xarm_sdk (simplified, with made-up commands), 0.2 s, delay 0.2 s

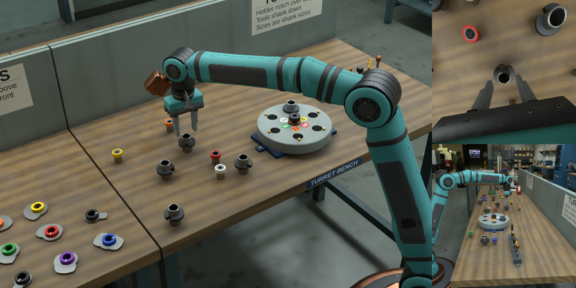R 702 442 82, 1 0 -100, 0 100 0, 48. Base. Camera -675 1038 1102, 72 -37 -59, -47 -88 -3
arm.set_servo_cartesian([702.2, 441.5, 82.5, 179.9, 0.3, 179.9])
arm.set_gripper_position(369)
base.move(0.0, 0.0, 0.0)

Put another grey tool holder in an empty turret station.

arm.set_servo_cartesian([702.1, 441.2, 70.0, 179.9, 0.3, 179.9])
base.move(-0.1, -0.2, 0.0)
